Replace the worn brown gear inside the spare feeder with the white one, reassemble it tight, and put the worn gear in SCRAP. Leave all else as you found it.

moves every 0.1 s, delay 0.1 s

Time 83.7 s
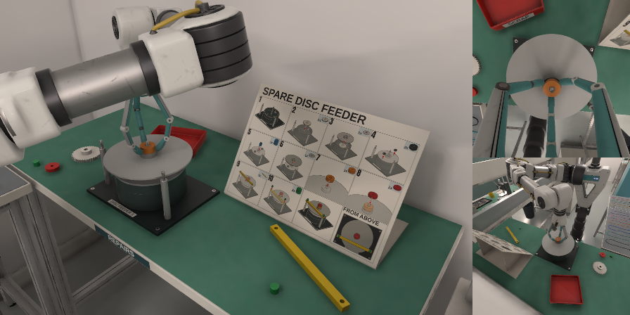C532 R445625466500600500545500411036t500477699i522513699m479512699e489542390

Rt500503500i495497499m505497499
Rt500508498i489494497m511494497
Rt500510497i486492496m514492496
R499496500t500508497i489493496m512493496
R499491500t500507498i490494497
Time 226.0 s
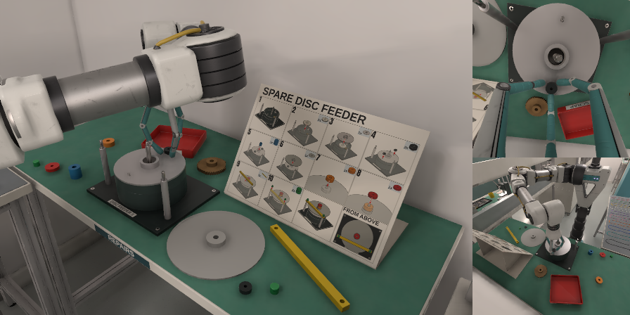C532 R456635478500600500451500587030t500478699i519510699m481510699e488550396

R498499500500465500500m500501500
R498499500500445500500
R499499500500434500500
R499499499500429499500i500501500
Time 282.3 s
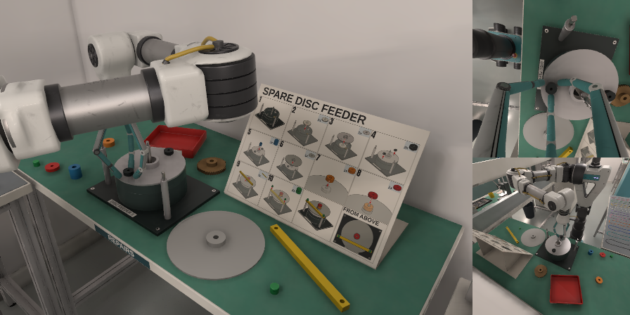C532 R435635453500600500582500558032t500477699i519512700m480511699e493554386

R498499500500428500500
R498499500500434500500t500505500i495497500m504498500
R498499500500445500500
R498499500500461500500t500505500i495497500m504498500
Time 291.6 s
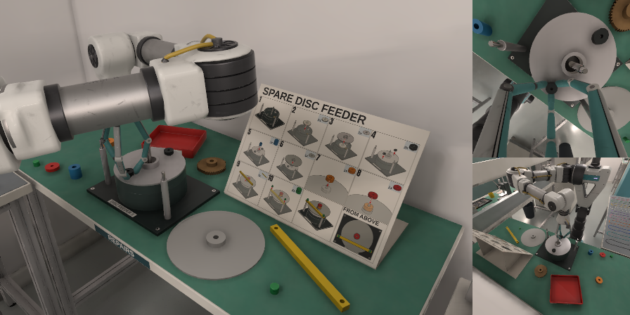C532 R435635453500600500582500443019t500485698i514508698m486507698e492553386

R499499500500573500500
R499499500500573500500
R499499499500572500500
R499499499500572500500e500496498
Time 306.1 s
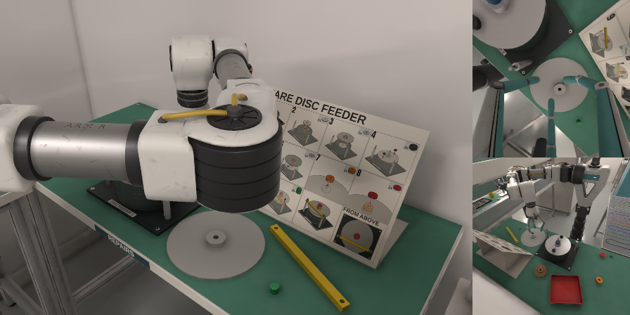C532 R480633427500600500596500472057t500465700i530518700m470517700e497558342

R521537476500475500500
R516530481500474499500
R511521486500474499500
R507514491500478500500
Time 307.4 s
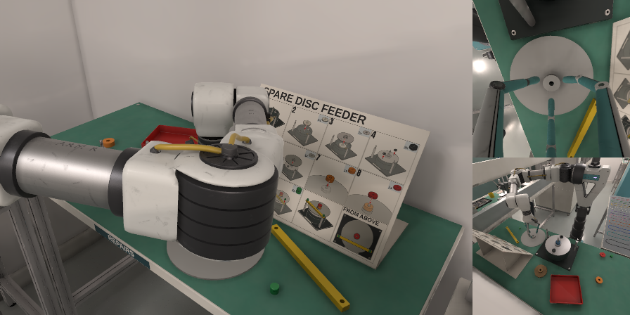C532 R488649418499600500598501518057t500465700i530518700m470517700e494564330

R499515500
R499511500t500504500i497498500m503498500
R498507500t500506500i492496500m505497500
R498504500t500506500i495497500
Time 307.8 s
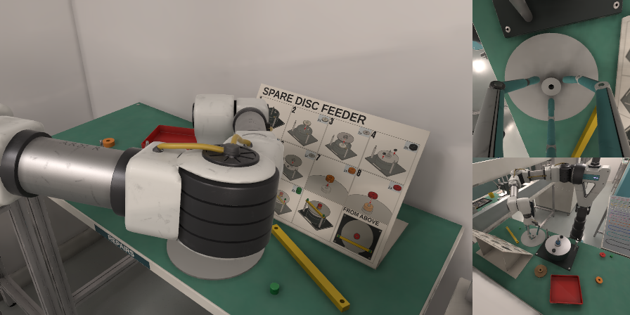C532 R489655418499600500598501518056t500466700i530517700m471517700e494565331

Rt500506500i495497500m505497500
Rt500503499i498499499m502499499
Rt500507498i491495498m508495498
Rt500512496i484490495m515491495
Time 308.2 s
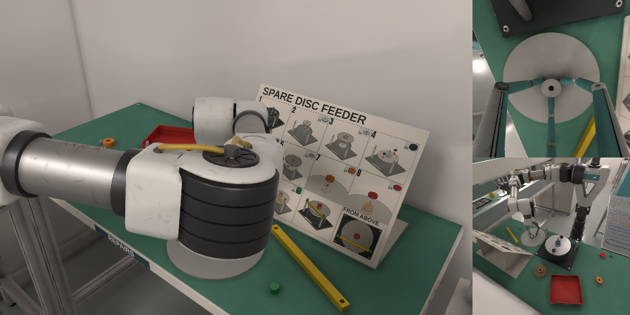C532 R489656418500600500598500518042t500474700i524514700m476514700e494565331

Rt500517495i477487493m522487493
Rm521488493
R499497500
R499493500t500510498i485491496m514492496
R498484500500498500500
R498474500500496500500t500511497i484491495m515491495
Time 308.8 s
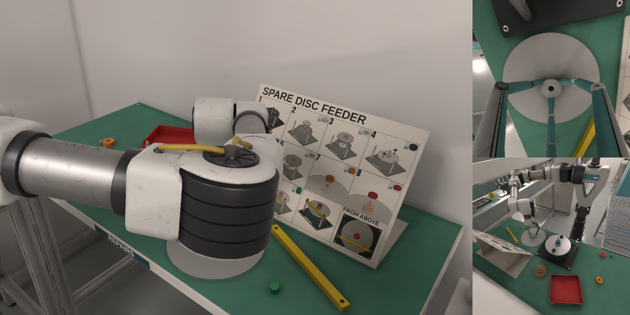C532 R489656418500600500598500518037t500476699i522513699m478512699e494565331

R497462502500491500500t500513496i482490494m517490494
R495448504500485500500t500511497i484491495m515491495
R493438506500480500500t500513497i482489494m518490494
R492432507500478500500t500514496i480488493m520489493
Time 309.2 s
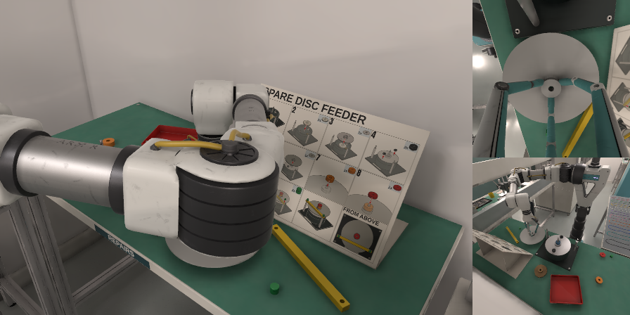C532 R488645418500600500596500526037t500476699i522513699m478512699e494562330

R491434508500478500500t500515496i478487492m521488493
R490440509500477500500i478488492e502483510
R484452515500477500500e504483518
R475465525499477500500
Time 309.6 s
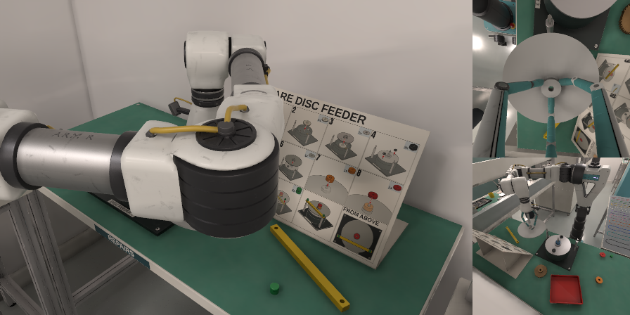C532 R486624421500600500587500550036t500476699i521512699m478512699e495557333

R465476535499477500500
R459482544500477500500
R454484548500477500500
R452485549500478500500
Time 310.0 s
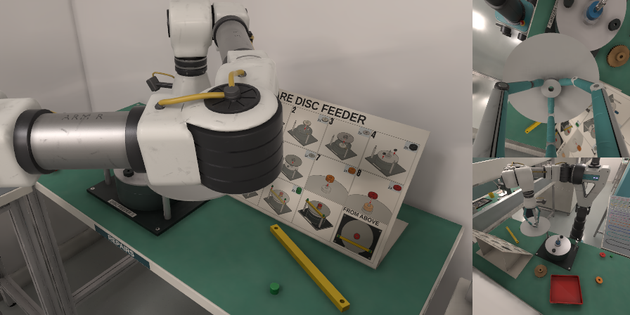C532 R477615431499600500570501571036t500476699i521513699m478512699e497553346

R451485550500478500500e496489562
R451486551501477500500
R452488549501477500500
R454492546501477500500
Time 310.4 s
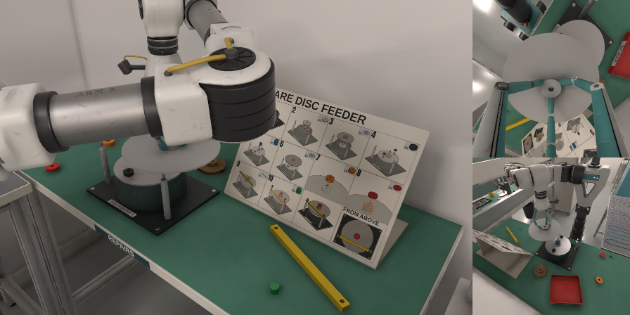C532 R461610448499600499549501587036t500476699i521513699m478512699e496549368

R460500540501477500500
R468510531501477500500
R478516521500479500500
R487516511500483500500
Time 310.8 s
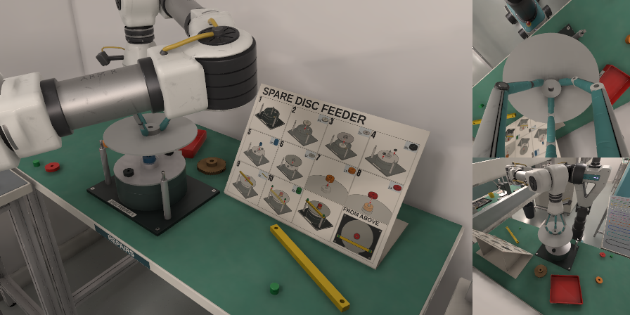C532 R448610463500600500524500597036t500476699i521513699m478512699e492548387

R494513505500488500500
R497508501501493500500
R498504500
hold
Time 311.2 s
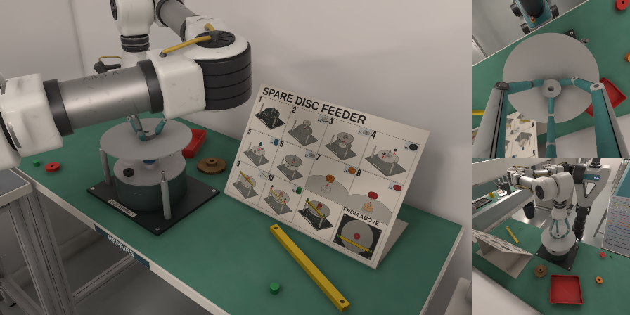C532 R445615466500600499508501600036t500476699i521513699m478512699e491551390

hold
Rm522489492
hold
hold
R498499500
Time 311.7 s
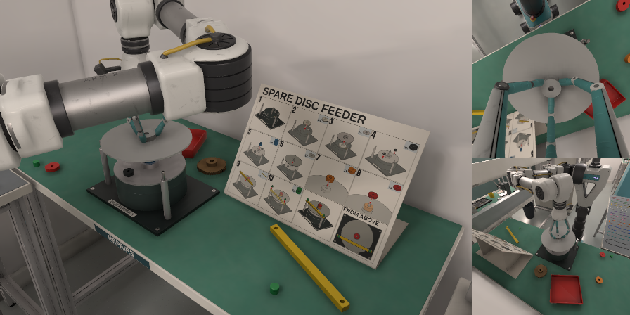C532 R445616466500600500507500600036t500476699i521513699m478512699e491552390

R498501499
R497504499
R498507499
R498508500
R499509500
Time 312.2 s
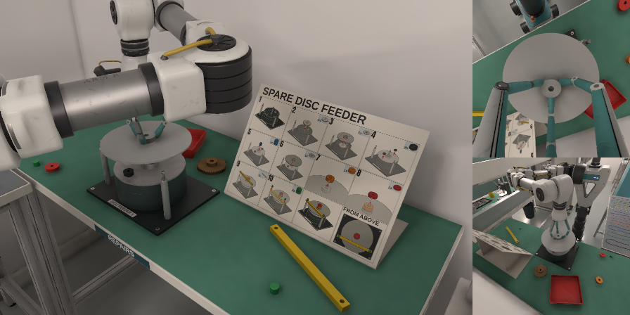C532 R445617465500600500507500600036t500476699i521513699m478512699e491552390

R498509500e501503498
R498509500e501503498
Re501501498
hold
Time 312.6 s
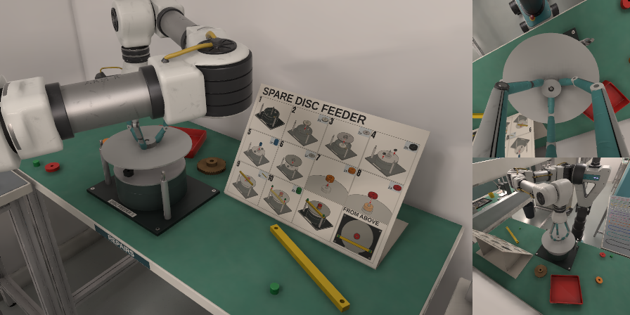C532 R445621466500600500507500600036t500476699i521513699m478512699e491553390

hold
hold
R498505500
R498511500
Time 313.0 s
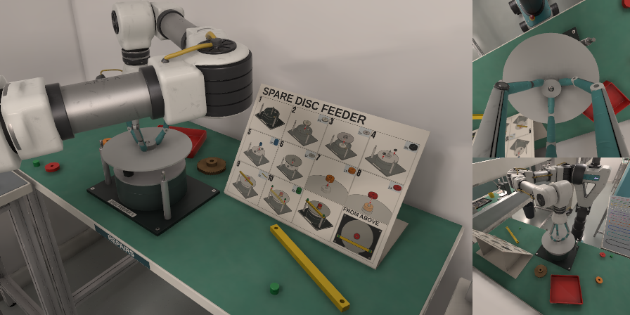C532 R445622466500600500507500600036t500476699i521513699m478512699e491554390

R499514500
R499513500t500511498i483491495m517491495
R499509499t500504499i494497498m506497498
R498505499t500499500i501500500m499500500
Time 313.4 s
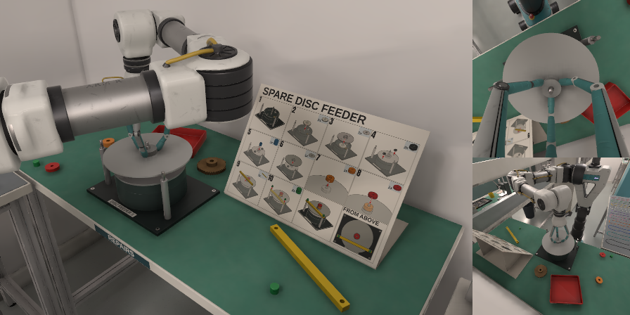C532 R445627466499600500507500600037t500476699i521513699m478512699e491556390

Ri501501500m499501500
Rt500498500i501501500m499501500
Rt500498500i502501500m498501500
Rt500494500i506503500m495503500
Rt500493500i508504500m493504500
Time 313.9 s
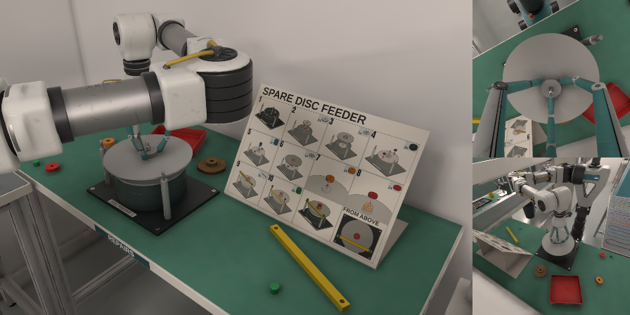C532 R445628466500600500507500600043t500473699i524514699m475514699e491556390

Rt500494500i508504500m493504500
Ri506503500m494504500
hold
R499500500
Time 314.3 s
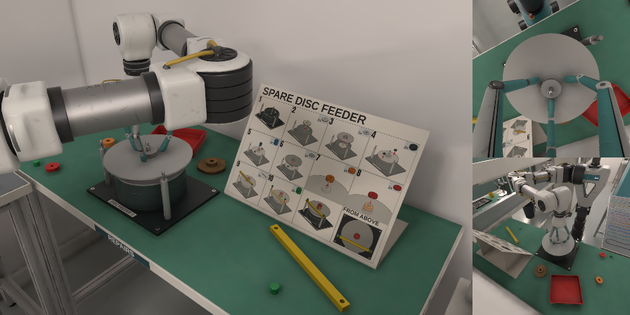C532 R445628466500600500507500600060t500466699i532519699m468519699e491556390

Rm499500501
Ri500500501m500500501
hold
Ri499499501m501499501
Ri498499500
hold
R499495500i497499500m502499500
R499486500i497499500
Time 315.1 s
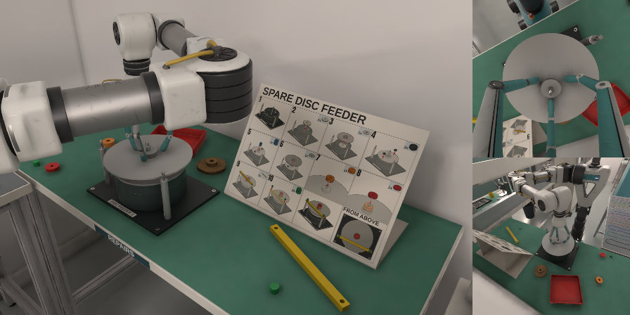C532 R445628466500600500507500600060t500466699i532518700m467519700e491556390

R498473500t500502501i496498500m505497500
R497460501t500504500i494497499m507496499
R493457506500501500500t500501500i498499499m502499499
R487461515500502500500t500501500
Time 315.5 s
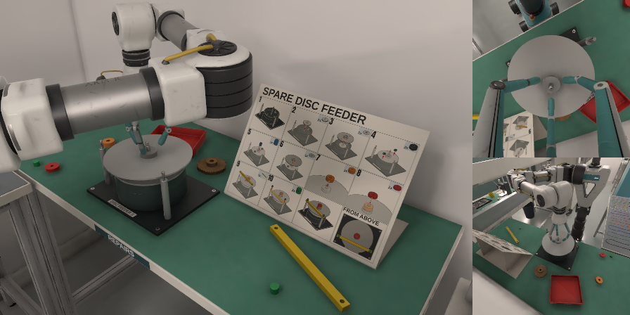C532 R445623466500600500507500600054t500467700i529517700m471517700e491553390

R480474526500503500500i502501500m498501500
R473492535500503499500
R468508542500503499500
R465520546500503500500e473506546
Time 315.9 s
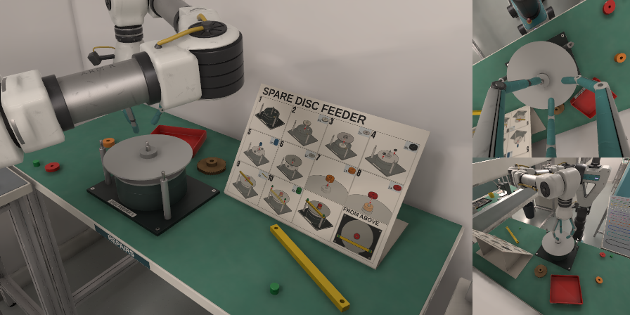C532 R440611473500600500510500599051t500469699i528516699m472516699e487549399

R463526549500504500500
R463529549500504500500
R462531549501504500500
R463531548501503500500
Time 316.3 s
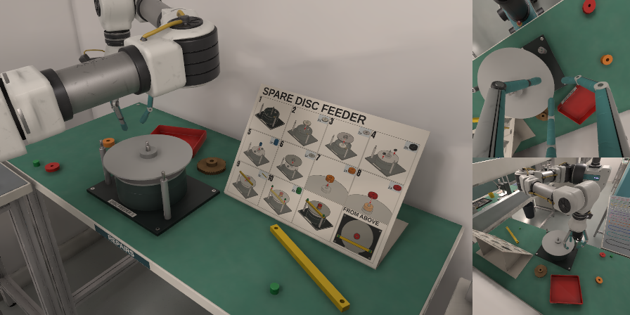C532 R429619489500600499514501599051t500469700i528516699m472516699e477551415

R464532548502503499500
R464533547501503499500
R464533547501504500500
R464533547501504500500
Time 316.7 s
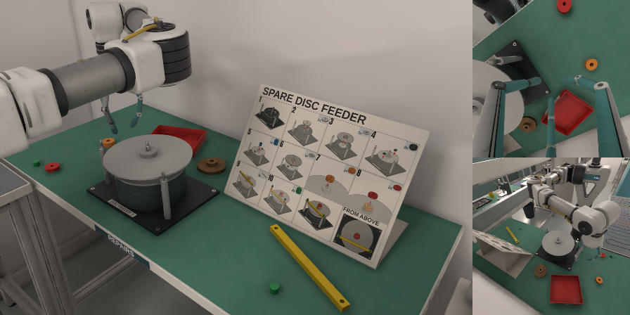C532 R419629503500600499517501598051t500469700i528516699m472516699e463557430

R465532546501504500500
R467530543502503499500
R471526537502503499500
R476522531502503499500
